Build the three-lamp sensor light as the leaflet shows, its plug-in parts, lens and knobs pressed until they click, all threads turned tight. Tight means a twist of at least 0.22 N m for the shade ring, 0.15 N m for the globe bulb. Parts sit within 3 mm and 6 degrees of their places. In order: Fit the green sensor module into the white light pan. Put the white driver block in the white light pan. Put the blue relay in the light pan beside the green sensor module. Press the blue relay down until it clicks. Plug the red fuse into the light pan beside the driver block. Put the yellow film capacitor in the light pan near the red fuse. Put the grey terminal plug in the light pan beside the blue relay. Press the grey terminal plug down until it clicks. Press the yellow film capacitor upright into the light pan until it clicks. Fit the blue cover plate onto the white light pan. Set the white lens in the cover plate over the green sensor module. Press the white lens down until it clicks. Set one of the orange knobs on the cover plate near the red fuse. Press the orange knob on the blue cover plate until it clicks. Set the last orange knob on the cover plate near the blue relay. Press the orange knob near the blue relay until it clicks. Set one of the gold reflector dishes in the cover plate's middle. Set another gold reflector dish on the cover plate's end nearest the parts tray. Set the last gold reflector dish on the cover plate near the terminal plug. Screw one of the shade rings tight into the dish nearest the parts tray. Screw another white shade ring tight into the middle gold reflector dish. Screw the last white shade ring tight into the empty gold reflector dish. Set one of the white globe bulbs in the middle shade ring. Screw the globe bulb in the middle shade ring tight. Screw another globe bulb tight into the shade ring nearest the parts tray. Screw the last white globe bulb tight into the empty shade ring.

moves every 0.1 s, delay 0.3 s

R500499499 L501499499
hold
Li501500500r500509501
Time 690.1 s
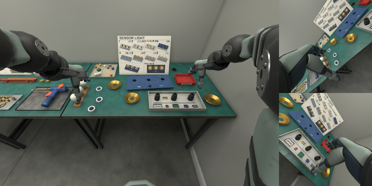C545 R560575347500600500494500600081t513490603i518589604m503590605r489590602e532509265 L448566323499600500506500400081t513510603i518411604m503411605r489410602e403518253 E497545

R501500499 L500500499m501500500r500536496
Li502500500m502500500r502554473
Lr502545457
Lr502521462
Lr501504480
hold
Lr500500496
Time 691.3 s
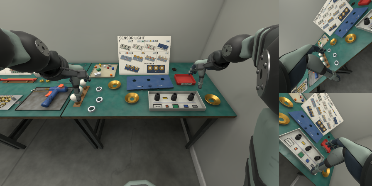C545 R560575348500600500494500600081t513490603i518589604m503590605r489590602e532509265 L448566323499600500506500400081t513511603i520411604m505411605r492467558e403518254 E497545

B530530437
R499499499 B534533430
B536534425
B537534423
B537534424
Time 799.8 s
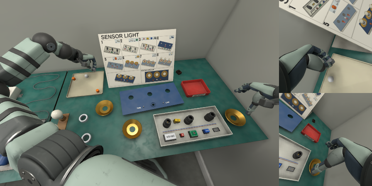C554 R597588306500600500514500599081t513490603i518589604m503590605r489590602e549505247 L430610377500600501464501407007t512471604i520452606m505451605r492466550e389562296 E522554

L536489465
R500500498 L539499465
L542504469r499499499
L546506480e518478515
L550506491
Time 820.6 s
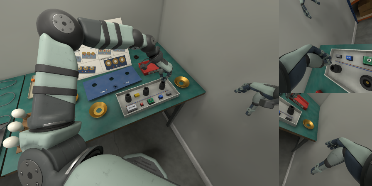C554 R596589306500600500514500599081t513490603i518589604m503590605r489590602e548505247 L529606351500600500402500520000t513467606i521449608m505460600r491465552e451532319 E522554

Li497491497m501499497
Lm500499498
Lm500499498
hold
hold
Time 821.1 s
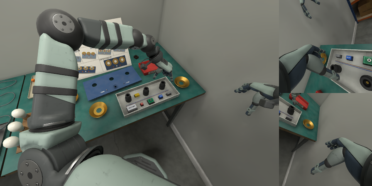C554 R596589306500600500514500599081t513490603i518589604m503590605r489590602e548505247 L529606351500600500402500520058t513509604i514413605m505465564r491467555e451532319 E522554

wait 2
B494500500
B482500499
B466501499
B453501499
B445501499
B444501498
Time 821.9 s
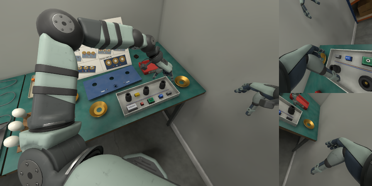C554 R596589305500600500514501599081t513490603i518589604m503590605r489590602e548504245 L529607350500600499402500520060t513510603i513411604m505464562r491467555e450531317 E522554

B450501498
B462501499
B477500499
hold
hold
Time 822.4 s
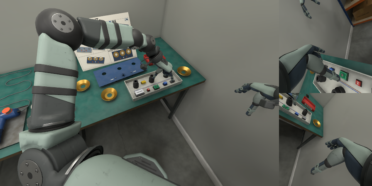C554 R597588306500600501515499599081t513490603i518589604m503590605r489590602e549505248 L529605352500600500402500520060t513510603i513411604m505464562r491467555e452532320 E522554

L501500501
hold
hold
hold
hold
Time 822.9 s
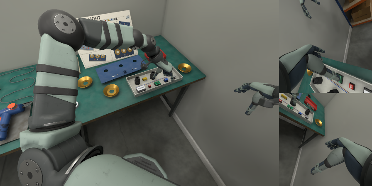C554 R596589306500600500514500599081t513490603i518589604m503590605r489590602e548505247 L529607351500600499402500520060t513510603i513411604m505464562r491467555e451532318 E522554

hold
R500500500 L500500500
hold
hold
hold
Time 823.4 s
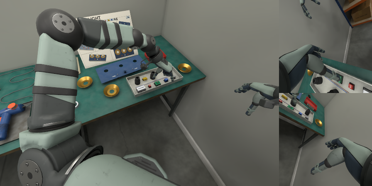C554 R596588306500600500514500599081t513490603i518589604m503590605r489590602e549505247 L529606351500600500402500520060t513510603i513411604m505464562r491467555e451532319 E522554

hold
hold
L495505503506496501500t500494501i499507501
L490510507513491501500t500490501i499510501
L485514511519487502500t500488501i500512501
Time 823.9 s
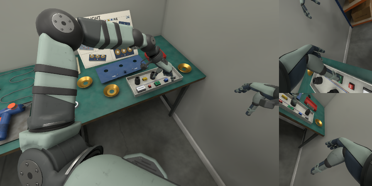C554 R596588306500600500514500599081t513490603i518589604m503590605r489590602e548505247 L529606351500600500402500520060t513510603i513411604m505464562r491467555e451532319 E522554

L483517513522485503500t500489500i500511500
L482519515523485503500t500489500i500511500
L482520516523484503500t500489500i500511500
L482521516524484503500t500494500i500506500
L483520515524484502500t500496500i500504500
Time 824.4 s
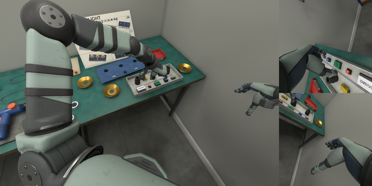C554 R596588306500600500514500599081t513490603i518589604m503590605r489590602e549505247 L522613358494596528400494500039t513497605i513426605m505464562r491467555e450527315 E522554

L483519515523485502500t500497500i500502500
L484519514521485502500
L489517510518487502500i500504500
L494514505515491502500t500490498i501512498m500500498r500499498
L498508502509495501500t500499500i500501500m500499500r500499500
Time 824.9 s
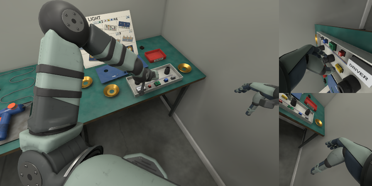C554 R596588306500600500514500599081t513490603i518589604m503590605r489590602e548505247 L512623367477576560405495469025t513487605i513435605m505464562r491467555e458527315 E522554

Li500496500r500500501
Lm500500501
hold
hold
L498500501
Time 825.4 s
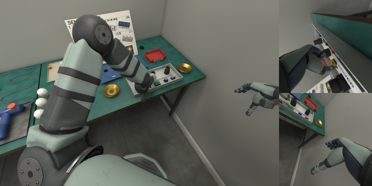C554 R596589306500600500514500599081t513490603i518589604m503590605r489590602e548505247 L509628370468564569409500458020t513484604i513439605m505463562r491466555e470534317 E522554

L496501504e495503504
L495504507e494506506
L494507508e496508506
L495508508e498508505
L496506507501500500500e498507505
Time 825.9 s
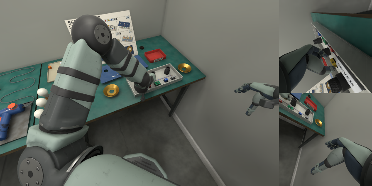C554 R596589306500600500514500599081t513490603i518589604m503590605r489590602e548505247 L509628371468564569409500458023t513485605i513436605m505463562r491466556e469534317 E522554

L498503503
hold
L499499500
hold
hold
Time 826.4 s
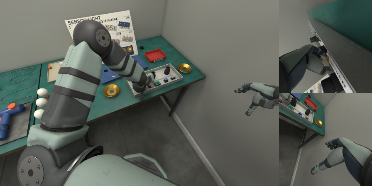C554 R596589306500600500514500599081t513490603i518589604m503590605r489590602e548505247 L507632375468564570409500458023t513485605i513436605m505463562r491466556e468537320 E522554

Lt500497500i500501500
Lt500494500i500504500
hold
Lt500495500i500504500
Lt500496500i500504500
Lt500496500
Lt500501500i500503500
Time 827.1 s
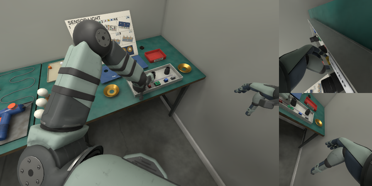C554 R596589306500600500514500599081t513490603i518589604m503590605r489590602e548505247 L507632375468564570409500458017t513480605i513439605m505464562r491466556e468537320 E522554

Li500501501
Lt500492498i500506499r500500499
Lt501484496i501513497m500500497r500500497
L500498499499500500500t502478493i503519493
L500490499496500498500
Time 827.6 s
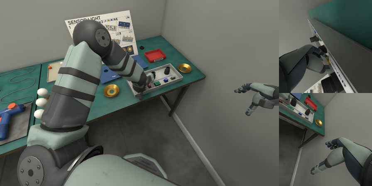C554 R596589306500600500514500599081t513490603i518589604m503590605r489590602e548505247 L507632375468564570409500458015t513480605i513441605m505464562r491466556e468537320 E522554

L499480500491500496500i503519494m500500497r500500498
L498477501482500492500r500500498
L498479502476500488500m500500497r500500498
L498480503473500487500m500500497r500500498
L498482503472500487500
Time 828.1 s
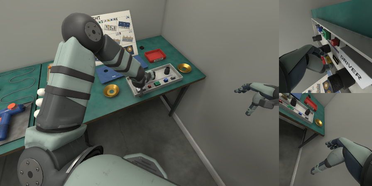C554 R596589306500600500514500599081t513490603i518589604m503590605r489590602e548505247 L507627375470572563409500458011t513477604i514443605m505463558r491466552e464533318 E522554

L496487505472500487500m500500498r500499498
L495493508472500487500
L495502508471500487500t503481494m500499498r500499498
L495510507472500487500
L496514504474500487500
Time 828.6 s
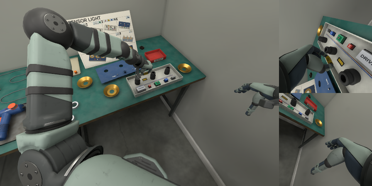C554 R596589306500600500514500599081t513490603i518589604m503590605r489590602e549505247 L506619376491598520410500457011t513476604i515443605m505463554r491466549e445531318 E522554

L497514502477500489500r500499499
L498515500483500492500
L499514499490500495500
L500508498
hold
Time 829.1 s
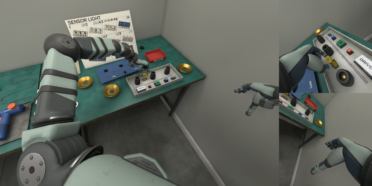C554 R596589306500600500514500599081t513490603i518589604m503590605r489590602e549505246 L505625378512596474410500457011t513476604i515443605m505462553r491465548e440548326 E522554

L501499498
L501499498500500500500
L501500498
L501503498500498500500
L502506497501496499500
L501505497501496499500
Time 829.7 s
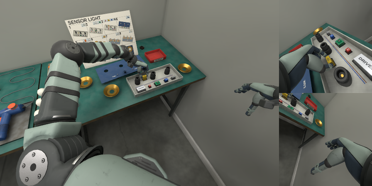C554 R596589306500600500514500599081t513490603i518589604m503590605r489590602e549505247 L505628378515593468410500457011t513476604i515443605m505462553r491464547e440554328 E522554

L500503498
L500502499
L500503499
Lt504481494
hold
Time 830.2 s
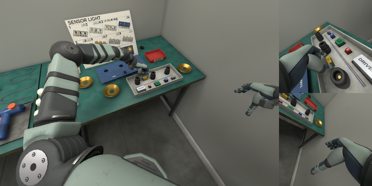C554 R596589306500600500514500599081t513490603i518589604m503590605r489590602e549505247 L506630377518593469412501453011t513476604i515443605m505462553r491464547e439555328 E522554

hold
Lt502490497i500510497
L500500498t499500500i500501500
Li500499500
Lt500501500
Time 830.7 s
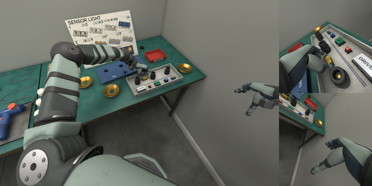C554 R596589306500600500514500599081t513490603i518589604m503590605r489590602e549505246 L506631377518594469412501453011t514476604i515443605m505462553r491464547e439555328 E522554

L500500499i501500500
Lt500501500i500499500
Lt500504500i500496500
Lt500505500i500496500
Li500498500m500500501r500501501
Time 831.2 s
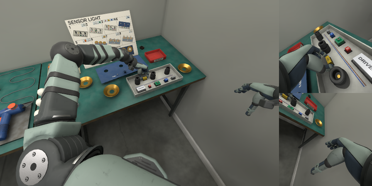C554 R596589306500600500514500599081t513490603i518589604m503590605r489590602e549505247 L506632377518594469412501453014t513478604i514440606m505462553r491464547e439555328 E522554

Li499500500m500501505r500501504
Lm500500505r500502505
Lm500500505r500501505
L500498499i499500500m500500505r500501504
L500497499r500500503
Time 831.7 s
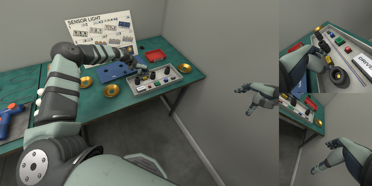C554 R596589306500600500514500599081t513490603i518589604m503590605r489590602e549505247 L506632377518593469412501453021t513483604i514437606m505463554r491465548e439555328 E522554

L501492499m500500503
L501484499
L503483500503496503500m500500501r500500501
L506489501508489507500
L509495502513485511500e508479494
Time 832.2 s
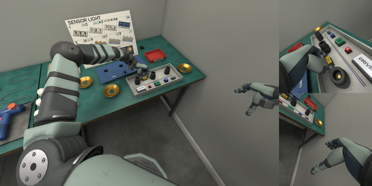C554 R596589306500600500514500599081t513490603i518589604m503590605r489590602e549505246 L506630377518593469412501453021t513483604i513437606m505463561r491466555e439555328 E522554

L509498503514483512500e514481494
L509500504513484511500
L508502504512486510500
L505505502509490507500
L502508500504495503500
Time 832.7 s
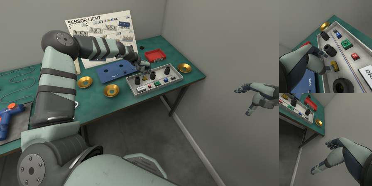C554 R596588306500600500514500599081t513490603i518589604m503590605r489590602e549505247 L509626379509599487423499436021t513483604i513437606m505463562r491466556e441545325 E522554

L500510499
L499513499
L499516499
L498519499
L498520498t500499501
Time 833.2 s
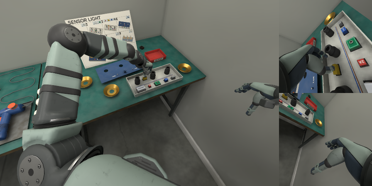C554 R596588306500600500514500599081t513490603i518589604m503590605r489590602e548505247 L511627382500600501433500425022t513484604i513437606m505463562r491466556e449541325 E522554

L497519498
L497513498
L497502498t502497502
L497497498
L498497498
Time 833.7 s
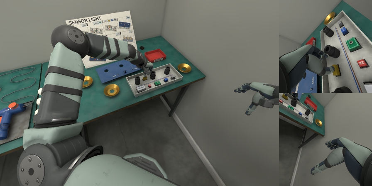C554 R597588307500600500514500599081t513490603i518589604m503590605r489590602e549505249 L512628383500600500434500425023t512486604i513437606m505463562r491466556e450542326 E522554

Lt501498500
Lt500499499
L500498499t500501499
L501491500t499502499
L500478500
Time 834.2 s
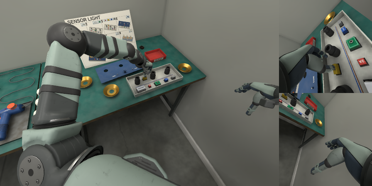C554 R596588306500600500514500599081t513490603i518589604m503590605r489590602e548504246 L510627381499600499433499425020t513483606i513437606m505463562r491466556e448540323 E522554

L500466499
L500461498
L500468498
L500484499
hold
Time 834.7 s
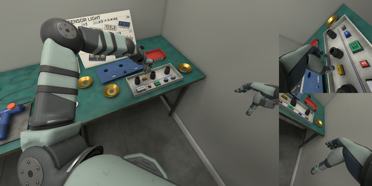C554 R596588306500600500514500599081t513490603i518589604m503590605r489590602e548504246 L510619381500600500433500426021t513484604i513437606m505463562r491466556e447536321 E522554

hold
hold
Li500499500m500500501
Lt500506501i501492501m500499510
Lt500515501i502484501m499488529
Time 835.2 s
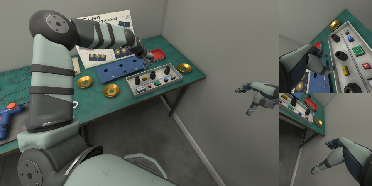C554 R596588306500600500514500599081t513490603i518589604m503590605r489590602e548505246 L511611381500600500433500425021t513484604i513437606m505463562r491466556e447532319 E522554

Lt500522499i505478499m499469539
Lt500521498i505482498m500451532
Li505489498m501461515
Lm501474503
Lm501489499
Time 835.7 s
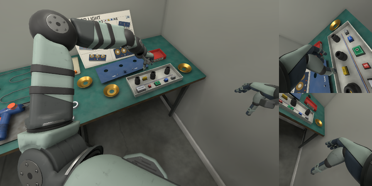C554 R596588306500600500514500599081t513490603i518589604m503590605r489590602e548504246 L511611381500600500433500426047t512497605i515422607m504454591r491466556e447532319 E522554

hold
hold
hold
hold
hold
